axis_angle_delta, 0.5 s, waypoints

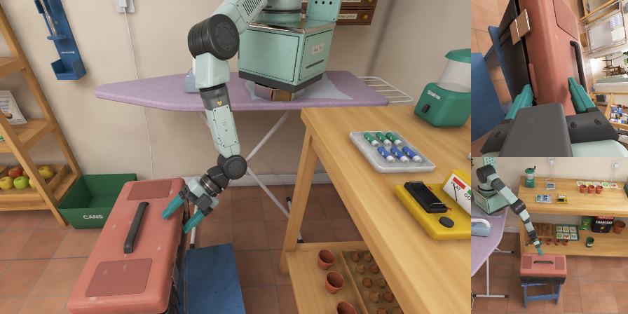R 559 66 675, 81 -20 -55, 43 -43 79, 70. Camera 776 490 1224, -60 -55 -59, -68 74 0

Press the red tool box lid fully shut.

position: -0.4 0.4 -2.0; rotation: -0.71 -0.70 0.01 5.5; gripper: 7.0
